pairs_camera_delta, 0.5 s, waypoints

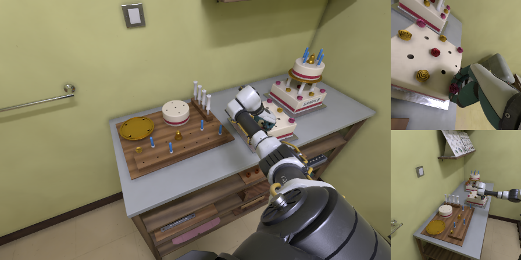R 303 -6 875, 1 72 69, 99 -13 11, 23, tips 15 27 124, 24 65 125, 6 64 125, -10 43 56, -22 42 51. Base. Head -41 44. Camera 717, 0 -72 -70

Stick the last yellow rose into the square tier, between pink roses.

position x=+0 y=-1 z=-1 grip=+11 thumb thumb_x=+0 thumb_y=-6 thumb_z=+0 index index_x=+0 index_y=+6 index_z=+0 middle middle_x=+0 middle_y=+7 middle_z=+0 ring ring_x=+0 ring_y=-3 ring_z=+5 little little_x=+1 little_y=-3 little_z=+6 | base forward=+0 left=+0 turn_left=+0.0 | head pan=+0.1 tilt=+0.0
